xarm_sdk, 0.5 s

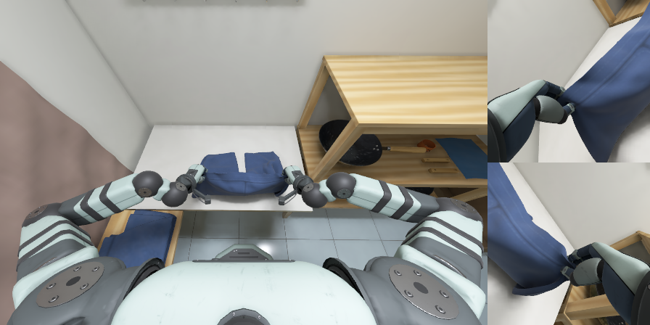R 420 -172 186, 20 2 -98, 97 13 20, 0, tips 15 42 101, 20 53 107, 5 51 106, -10 43 103. L 422 161 193, 21 -4 -98, -97 14 -21, 0, tips 14 -44 99, 20 -51 105, 5 -48 105, -10 -43 102. Base. Head 0 57. Camera 123 0 776, 54 0 -84, 0 -100 0
right.set_servo_cartesian([419.5, -171.8, 186.5, 168.4, 0.4, 97.6])
right.set_gripper_position(0)
right.move_thumb(14.7, 41.8, 100.8)
right.move_index(19.7, 52.9, 106.5)
right.move_middle(5.4, 50.6, 105.8)
right.move_ring(-10.3, 42.7, 102.6)
left.set_servo_cartesian([422.5, 161.1, 192.6, -167.7, -0.6, -98.2])
left.set_gripper_position(0)
left.move_thumb(14.1, -44.2, 99.2)
left.move_index(20.3, -50.6, 105.4)
left.move_middle(5.4, -48.1, 105.2)
left.move_ring(-10.1, -43.4, 102.4)
base.move(0.0, 0.0, 0.0)
head.move(0.0, 57.3)

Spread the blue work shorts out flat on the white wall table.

right.set_servo_cartesian([441.4, -172.4, 258.0, 169.0, 0.4, 99.8])
right.move_thumb(18.6, 70.7, 79.6)
right.move_index(16.6, 24.5, 91.9)
right.move_middle(4.1, 36.1, 98.4)
right.move_ring(-10.3, 42.6, 102.6)
left.set_servo_cartesian([442.4, 166.4, 262.4, -168.1, -0.2, -100.6])
left.move_thumb(18.3, -67.8, 81.7)
left.move_index(15.9, -25.3, 92.4)
left.move_middle(4.0, -36.2, 98.4)
head.move(0.1, 57.3)
